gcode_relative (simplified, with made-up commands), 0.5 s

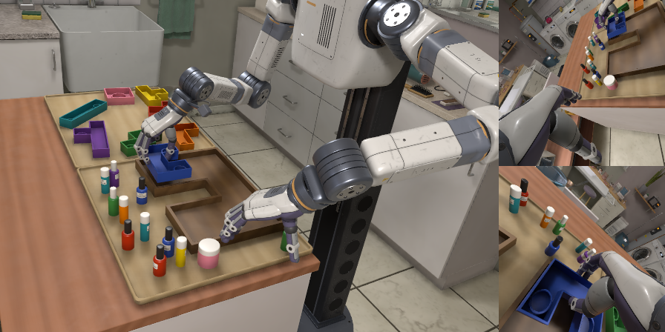R 494 -118 80, 1 -4 -100, 100 3 1, 41, tips 16 18 124, 24 74 126, 7 74 125, -10 43 56, -22 41 51. L 479 420 198, 0 0 -100, -57 82 0, 96, tips 15 12 123, 21 -106 124, 4 -106 125, -13 -107 122, -28 -104 102. Base. Camera 854 953 715, -45 -74 -49, -88 46 12

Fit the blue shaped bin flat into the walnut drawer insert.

T1 G91 G1 X-0.4 Y-0.9 Z-6.3 A0.1 B0.6 C0.0 S26.6
